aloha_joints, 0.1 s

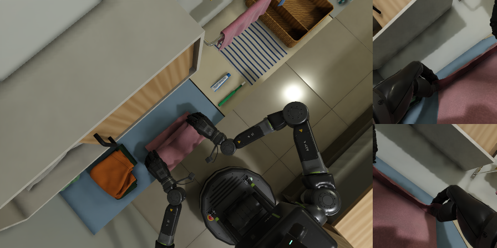R joints 87 37 -110 109 -20 -68 110, 609 -90 31, 70 10 -70, 70 10 71, 0, tips 16 44 122, 21 57 125, 4 57 125, -13 52 122, -28 54 109. L joints 45 40 -56 111 -23 -51 74, 607 137 30, 70 -9 -71, -70 9 -71, 0, tips 15 -44 123, 21 -54 126, 4 -51 125, -13 -48 122, -27 -50 109. Torso joints 186. Base. Camera 508 28 1179, 9 -8 -99, -67 -74 0
[0.783, 0.697, -0.986, 1.936, -0.393, -0.890, 1.297, 0.00, 0.015, -0.044, 0.123, 0.021, -0.054, 0.126, 0.004, -0.051, 0.125, -0.013, -0.048, 0.122, -0.027, -0.050, 0.109, 1.516, 0.638, -1.916, 1.898, -0.343, -1.187, 1.926, 0.00, 0.016, 0.044, 0.122, 0.021, 0.057, 0.125, 0.004, 0.057, 0.125, -0.013, 0.052, 0.122, -0.028, 0.054, 0.109, 0.186, 0.000, 0.000, 0.000]

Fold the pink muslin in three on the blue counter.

[0.767, 0.689, -0.978, 1.919, -0.442, -0.869, 1.317, 0.00, 0.016, -0.054, 0.119, 0.020, -0.045, 0.122, 0.004, -0.049, 0.123, -0.013, -0.048, 0.122, -0.027, -0.050, 0.109, 1.507, 0.633, -1.914, 1.876, -0.364, -1.178, 1.936, 0.00, 0.016, 0.052, 0.119, 0.020, 0.049, 0.122, 0.004, 0.054, 0.123, -0.013, 0.051, 0.122, -0.028, 0.054, 0.109, 0.186, 0.000, 0.000, 0.000]
